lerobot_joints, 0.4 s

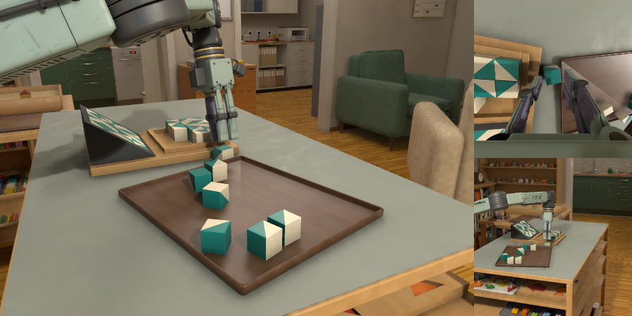R joints 19 109 -95 85 -78 98 53, 756 179 65, 4 -22 -98, 19 -96 22, 40. Torso joints 578. Base. Camera 472 -538 272, 38 86 -33, 91 -41 -2
{"j1.pos": 19.1, "j2.pos": 108.7, "j3.pos": -94.6, "j4.pos": 84.8, "j5.pos": -78.5, "j6.pos": 97.8, "j7.pos": 53.2, "grip.pos": 33, "t1.pos": 578.4, "forward.pos": 0.0, "left.pos": 0.0, "turn_left.pos": 0.0}

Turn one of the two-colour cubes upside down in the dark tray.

{"j1.pos": 23.4, "j2.pos": 106.7, "j3.pos": -91.7, "j4.pos": 86.7, "j5.pos": -77.3, "j6.pos": 94.5, "j7.pos": 48.9, "grip.pos": 33, "t1.pos": 578.4, "forward.pos": -0.1, "left.pos": -0.1, "turn_left.pos": 0.0}
